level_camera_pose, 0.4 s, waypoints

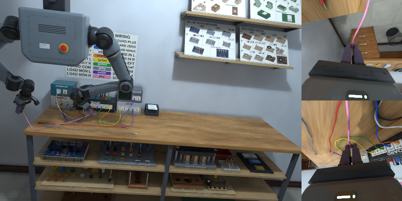R -366 666 1529, 48 78 40, -64 0 77, 10. L -801 630 1353, -41 90 13, -30 0 -95, 10. Base. Camera 1549, 4 32 95, 99 -11 0
R409667632548578540436500577010 L300658588459590513470500405010 B500500500

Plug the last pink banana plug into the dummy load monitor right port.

R407659636529578555412500547000 L324649609470591530428499430000
